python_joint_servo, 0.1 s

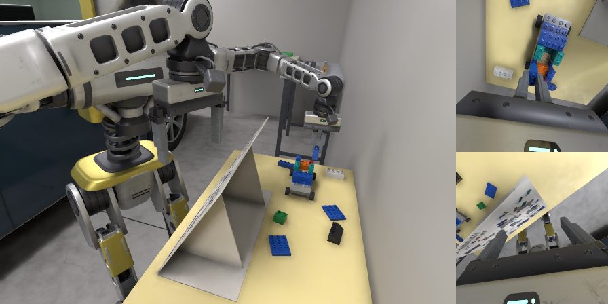R joints 100 22 -75 110 -75 103 -88, 339 -35 321, 0 0 -100, 0 -100 0, 110. L joints 83 92 -94 102 88 -80 -51, 339 494 141, 0 0 -100, -87 -49 0, 14. Torso joints 410. Base. Camera 690 -303 532, -62 64 -45, 71 70 3
right.servo_j([1.743, 0.381, -1.318, 1.928, -1.303, 1.805, -1.541])
right.gripper.move(0.110)
left.servo_j([1.454, 1.614, -1.636, 1.776, 1.538, -1.397, -0.894])
left.gripper.move(0.014)
torso.move(0.410)
base.move(0.000, 0.000, 0.000)

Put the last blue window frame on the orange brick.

left.servo_j([1.410, 1.621, -1.668, 1.764, 1.527, -1.322, -0.954])
left.gripper.move(0.006)
